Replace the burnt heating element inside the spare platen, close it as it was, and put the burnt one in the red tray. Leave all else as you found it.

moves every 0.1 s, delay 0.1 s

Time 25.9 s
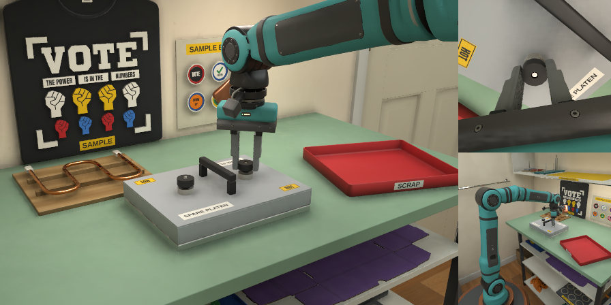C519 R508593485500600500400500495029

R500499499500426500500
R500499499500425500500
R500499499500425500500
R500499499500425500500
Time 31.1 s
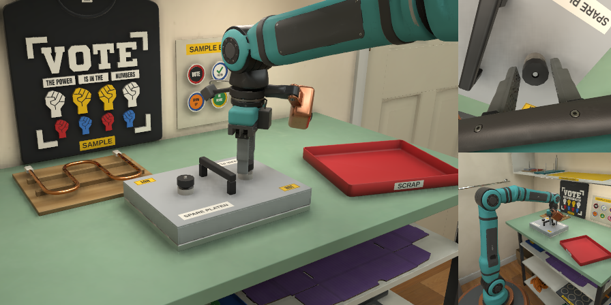C519 R508593485500600500533500594041

R501499500500500500460
R501498500500479500500
R501498500500456500500
R500498499500438500500
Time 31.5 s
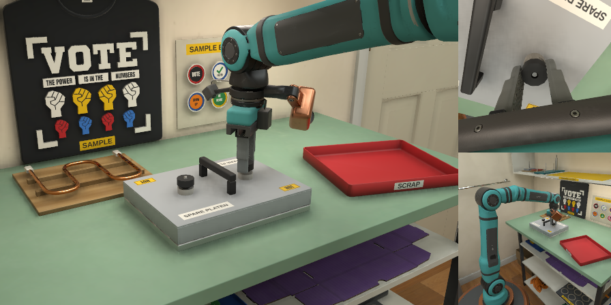C519 R508593485500600500521500598029

R500498499500428500500
R500498499500425500500
R500498499500424500500
R501498499500424500500
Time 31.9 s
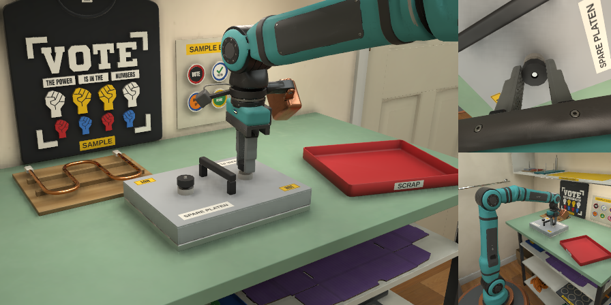C519 R508593485500600500447500585029

R501498499500425500500
R501497499500425500500
R500497499500425500500
R500497499500424500500
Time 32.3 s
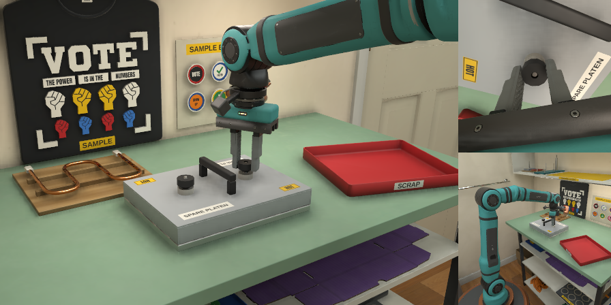C519 R508593485500600500402500522029

R500497499500424500500
R500497499500424500500
R500497500500424500500
R500497500500424500500
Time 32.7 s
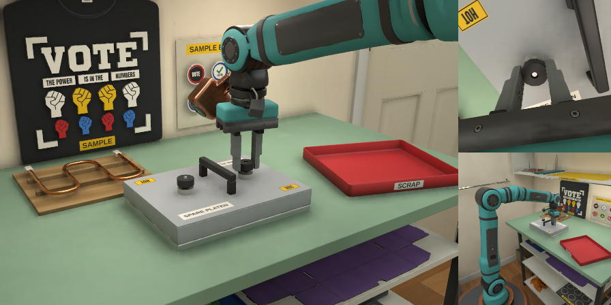C519 R508593485500600500416500445029

R500497500500424500500
R500497499500424500500
R500497499500424500500
R500497499500424500500
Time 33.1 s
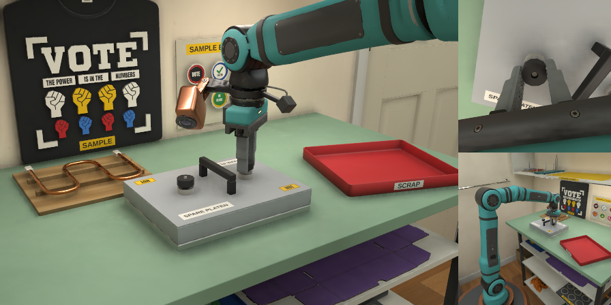C519 R508593485500600500481500402029

R500497499500424500500
R500496499500424500500
R500496499500424500500
R500496499500424500500
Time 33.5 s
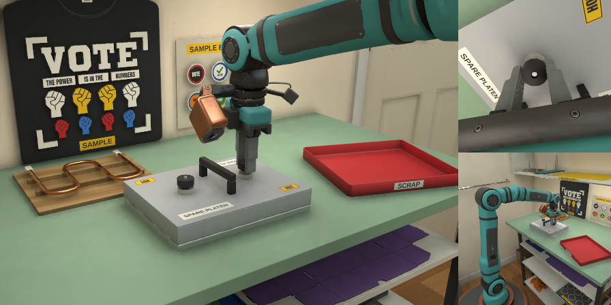C519 R508593485500600500558500418029

R500496499500424500500
R500496499500425500500
R500496499500428500500
R500496499500447500500
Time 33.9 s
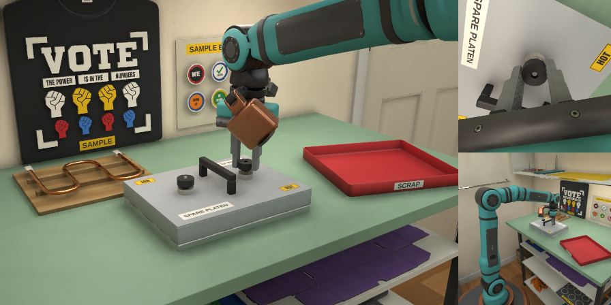C519 R508592485499600500599501484029

R500498499500468499500
R500498499
hold
hold
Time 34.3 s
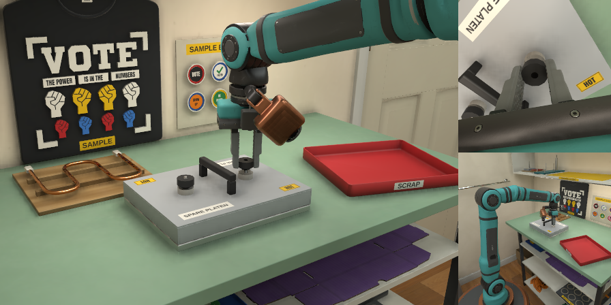C519 R508592485500600500599500512029

hold
hold
R501487499
R502478501500501501500
R509477508500508501500
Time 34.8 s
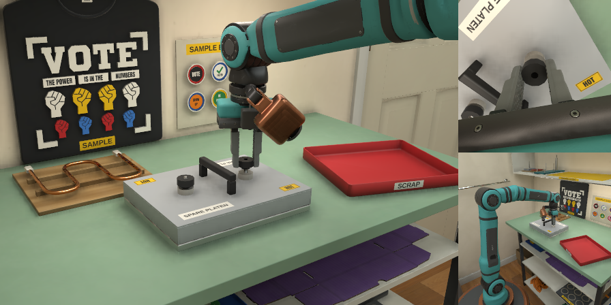C519 R508589485500600500599500512029

R517485516500516500500
R524495522500522500500
R527500526500525500500
R528503526500526500500
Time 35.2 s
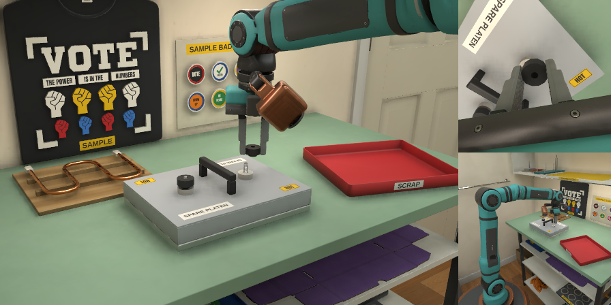C519 R514586491500600500600500493029

R527504526500526500500
R527508526500526500500
R526511525500526500500
R524517522500526500500
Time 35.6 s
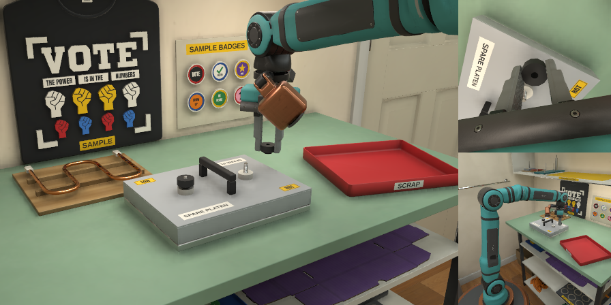C519 R522588499500600500594500466029

R520524519500526500500
R516532514500523500500
R512537511501520500500
R508539506501513500500
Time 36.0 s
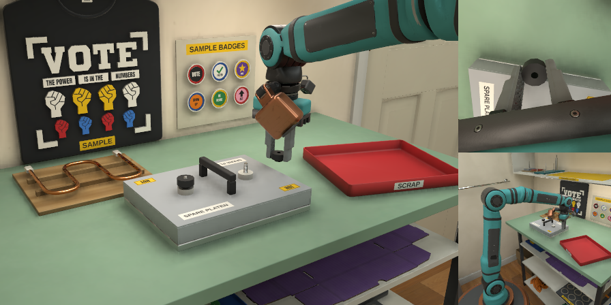C519 R527597504500600499582500443029

R505536503
R502527501
R501518500
hold
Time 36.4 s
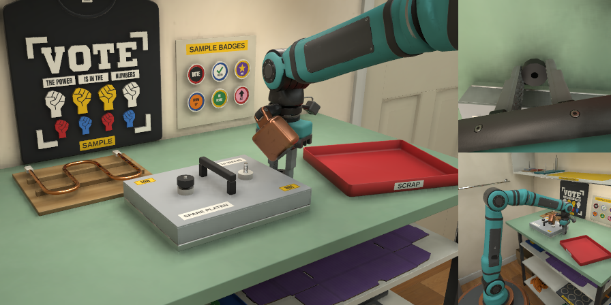C519 R528607505500600500579500438029

R501504499500500500517
hold
hold
hold
